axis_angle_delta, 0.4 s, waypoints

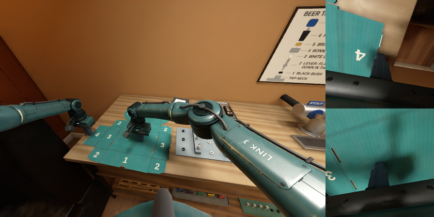R 500 121 15, 1 1 -100, 21 98 2, 0. L 549 438 12, 2 0 -100, 17 99 0, 0. Base. Camera 113 -1 514, 81 0 -59, 0 -100 0

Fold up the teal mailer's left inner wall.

right position: 0.1 0.2 -1.4; gripper: 0.0
left position: 0.2 -0.5 0.5; rotation: -0.93 0.36 -0.09 0.5
base: 0.0 0.0 0.0
